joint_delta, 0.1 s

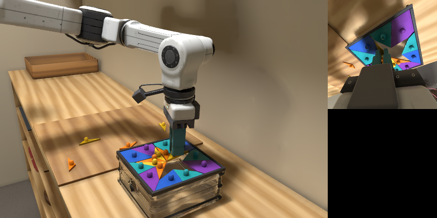R joints -14 78 94 85 -78 -86 -52, 766 -267 103, 0 1 -100, -34 -94 -1, 11. Torso joints 441. Base. Camera 422 -757 440, 49 79 -37, 85 -52 2

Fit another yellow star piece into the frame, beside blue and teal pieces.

R501499500498501501501511 B500500500
